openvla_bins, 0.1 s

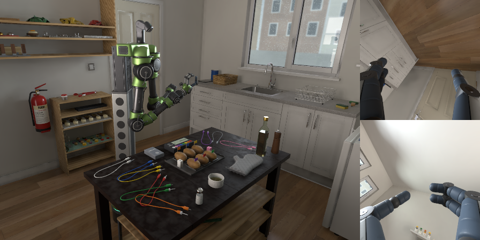R 112 -341 1818, 50 -84 -19, -63 -20 -75, 34, tips 0 -26 130, 12 25 131, -12 25 131. L -78 -173 2620, 28 54 79, -90 43 3, 126, tips 0 75 145, 12 -74 147, -12 -74 147. Base. Camera 1549, 2 -95 -32

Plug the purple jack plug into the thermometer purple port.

131 138 137 120 120 137 69 128 128 128 128 128 128 128 128 128 128 128 128 128 128 128 255 128 128 128 128 128 128 128 128 128 128 128 128
